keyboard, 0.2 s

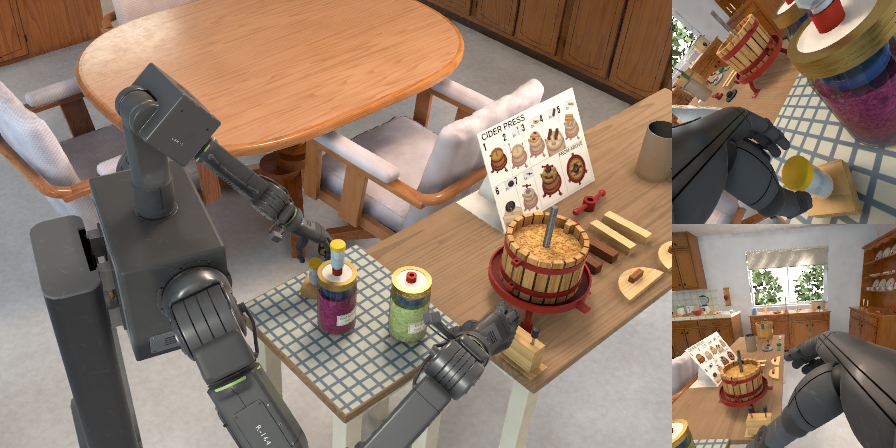R 257 1006 983, -8 62 78, 90 -29 32, 81, tips 13 -10 103, 18 89 104, 3 90 105, -11 90 102, -24 88 86. L -36 1328 1502, 3 100 0, -100 3 -8, 47, tips 13 -10 105, 18 -69 105, 3 -69 105, -10 -70 102, -23 -71 91. Base. Camera 1441, 1 63 78, 100 -1 0

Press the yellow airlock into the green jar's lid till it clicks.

L> f5 s1 x6 index 0 -1 0
